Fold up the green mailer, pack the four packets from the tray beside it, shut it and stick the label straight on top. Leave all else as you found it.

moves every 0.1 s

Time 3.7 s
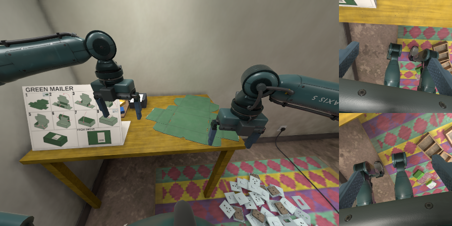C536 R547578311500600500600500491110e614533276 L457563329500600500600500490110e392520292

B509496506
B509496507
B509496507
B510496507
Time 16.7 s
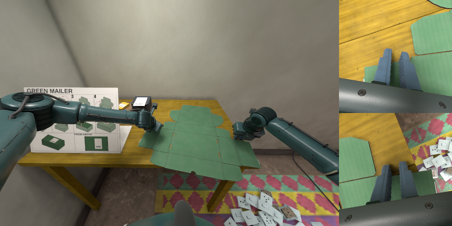C535 R587616351506593535598500482014e615576264 L480614371517575564585522452014e409543308

R493504485498493500500 L489505463497506502500e476496488
R492504485498493500500e504497494 L489505463497505502500e479497488
R492504486498493501500e505501492 L490505463496505501500
R492504486498493501500 L490505463496506502500
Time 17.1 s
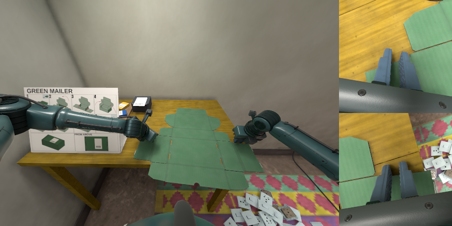C535 R584616347503593536600501492014e618575260 L476614356521577561581521445014e400541303

R492504486498493500500 L490504463497506502500
R492504488498495500500 L492504469497504502500
R494504490498496500500 L494505478497503501500
L497505488498502501500
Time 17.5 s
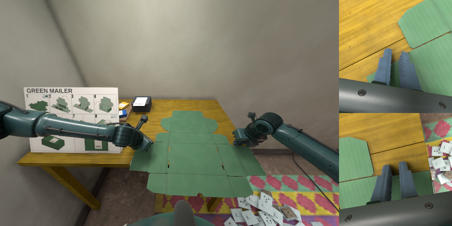C536 R582616343500593536600500498013e619575258 L473614345524578558577521440014e393541298

L498504495
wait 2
R500504497 L500504499 B500500501
R503504495498500500500 L503504500499501501500 B500500503
R506504494498501500500 L507504501499502501500e507496506 B499501507
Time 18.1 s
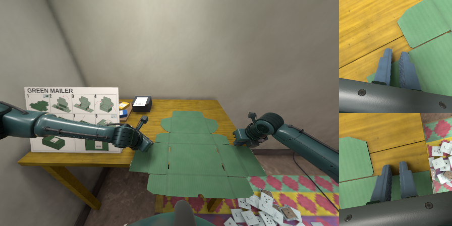C535 R582616342500593536600500498014e620575257 L474614345524578557577521439013e393541298

R510504492498502500500 L510503503499503501500 B498501511
R512504491498503500500 L513503504499503501500 B498501514
R514504489499503500500 L516504504499503501500 B498501517
R516504488499503500500 L518504504499504500500 B497501519
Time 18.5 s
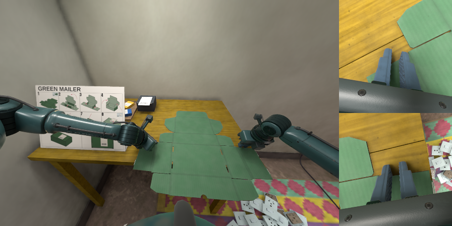C535 R588616340502593536600500494013e622573253 L479614346526579556574521436014e397541301

R517504488498503500500 L519503505499504500500 B497502520
R518504487498504500500 L520503504499504501500 B497502521
R517504487499504500500 L520504504500504501500 B497502521
R516503487499504500500 L519504504500504501500 B497501521
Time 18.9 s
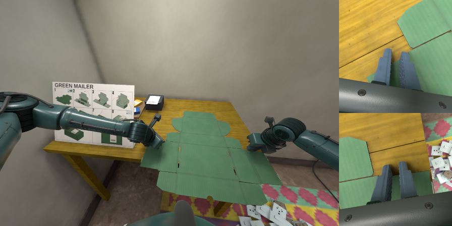C535 R596617335504593535599500488013e626569246 L488614348530578555570521432014e404541305

R515503488499503501500 L518504504499504501500e518498509 B497501520
R513503489499503501500 L516504503499504501500 B497501518
R511503491499503500500 L514503502499503501500 B498502515
R508503493499502500500 L511504502499502501500 B499501512
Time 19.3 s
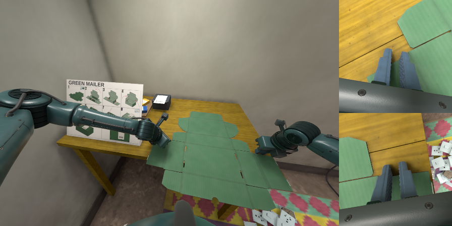C535 R603617330506594535598500482013e629566241 L496614350533579553566521428014e410540309

R504503495 L508504502500502501500 B499501509
R502503497 L504504501 B499500505
L501504501
hold
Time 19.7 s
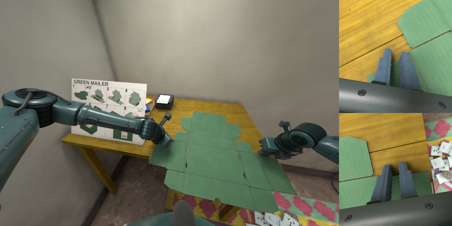C535 R605617329506594534598500482013e629564239 L498614350534578552565521427014e412541309

hold
R500501501500500500500 L500501500500500500500e497506499
Re500500500 Le493519497
Le491531495
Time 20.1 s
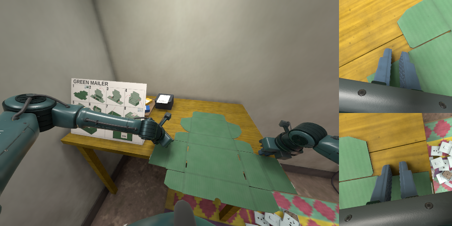C536 R605617329506594534598500482014e630564239 L498614350534578552565521427014e410544309

Le491536493
R500501500 Le494537492
Le495538490
Le497538489
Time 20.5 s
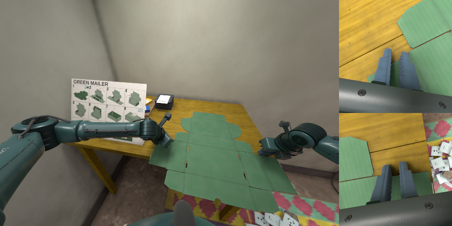C536 R605617329506594535598500482014e630564239 L498614350534578552565521427014e407560305

Le500537488
Le502537487
Le505537486
Le508537485
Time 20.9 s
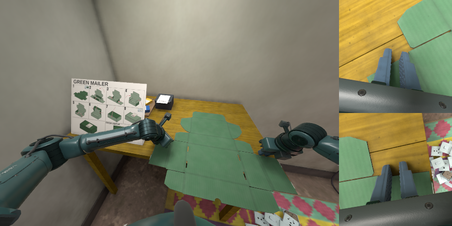C536 R605617329506594535598500482014e630564239 L498614350534578553565521427014e408575300

L500502500e511536484
Le513535483
Le517535482
Le520535480
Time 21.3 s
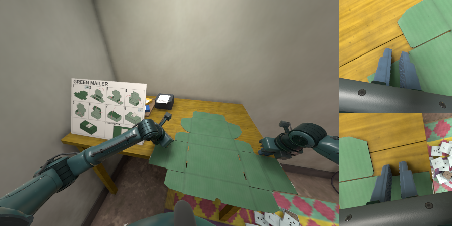C535 R605617329506594535598500482014e630564239 L498614350534578553565521427014e413590292

Le523533479
L501503500e526530479
L501503500499500501500e529529478
L500503500e528524480
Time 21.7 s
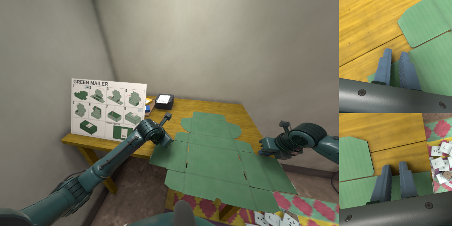C535 R605617329506594535598500482014e630564239 L498614350534578553565521427014e423603283

Le516513488
hold
hold
R501490502500500500540 L498483492499500500528
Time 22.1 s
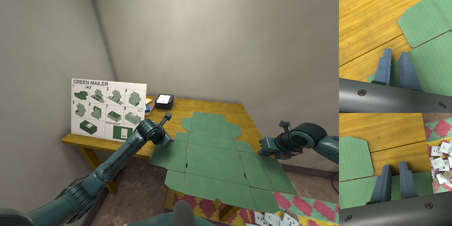C536 R605616328506594534598500482014e630564239 L498613349533579552565521427014e427607280

R497481504499500500540 L495466482500502498500
R477485502496500501540 L491470468501510489500
R454496498493501502540 L488487454501518480500
R444500497491501501540 L487494447501522476500e451512440
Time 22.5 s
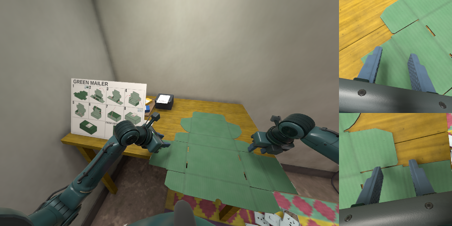C536 R592611329505596527598500481047e627567245 L494603333557569545554510416042e418608273

R444501497491501501540 L488495445502523475500e452505434
R444502497491501502539 L488495445502523474500e455497434
R444502497491501503500 L487494446502523474500e463491437
R444501497491500503500 L486494446502523474500e475490442
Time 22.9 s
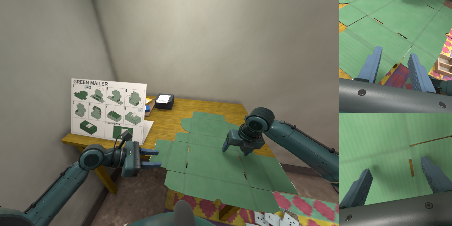C536 R567611327503599514598500480083e616576262 L488600309590539520523498403042e399608245

R445502497491500502500e473501537 L487498449501522474500e490494449
R448509497491501502500e476492534 L489513459501522474500e508503463
R456515498491501502500e477498526 L492531471502522474500e522512481
R474517498 L496545485502519478500e528518501
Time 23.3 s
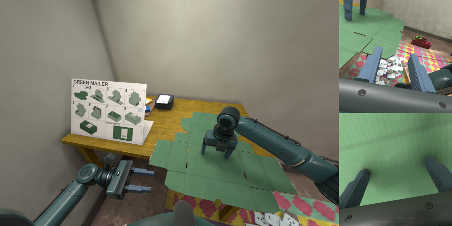C535 R548615326501600502598499480090e604576277 L484607294600507493493497400042e401609229

R492514499 L501551495501514483500
R500511499 L513546496501508491500
L526535495500503497500
L540516493
